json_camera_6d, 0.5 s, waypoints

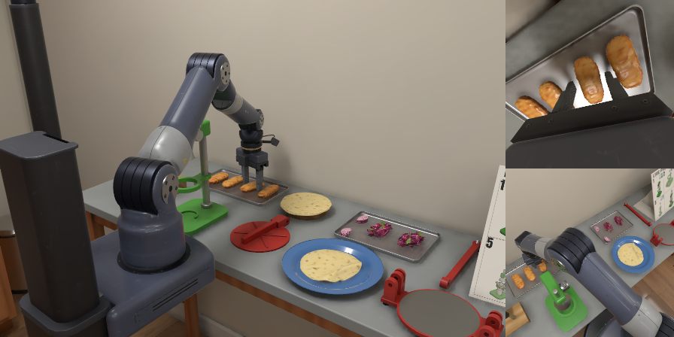R 0 53 1665, 3 93 36, 65 26 -71, 57. Base. Camera 690, -2 -93 -37
{"arm": {"position": [0.000, 0.053, 1.665], "rotation": [0.757, -0.257, 0.601, 0.653, 0.260, -0.711], "gripper": 0.057}, "base": [0.000, 0.000, 0.000]}

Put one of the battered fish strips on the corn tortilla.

{"arm": {"position": [-0.001, 0.056, 1.666], "rotation": [0.757, -0.263, 0.598, 0.653, 0.264, -0.710], "gripper": 0.054}, "base": [0.000, 0.000, 0.000]}
